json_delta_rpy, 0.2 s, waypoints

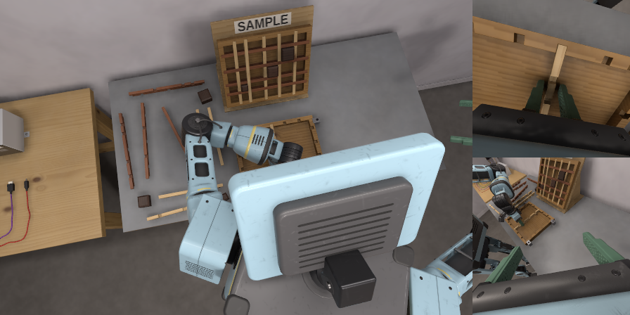R 531 -314 350, 5 82 -58, 100 -9 -3, 110. L 312 104 22, 0 0 -100, -50 87 0, 27. Base. Camera 59 201 1113, 21 7 -98, 32 -95 0

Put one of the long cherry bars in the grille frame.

{"right": {"position": {"x": 0.1, "y": 0.0, "z": -0.1}, "rotation": {"roll": 0.1, "pitch": 0.0, "yaw": 0.7}}, "left": {"position": {"x": 0.9, "y": 0.3, "z": 9.0}, "rotation": {"roll": 0.2, "pitch": -0.1, "yaw": 0.0}}, "base": {"forward": -0.2, "left": 0.0, "turn_left": 0.0}}
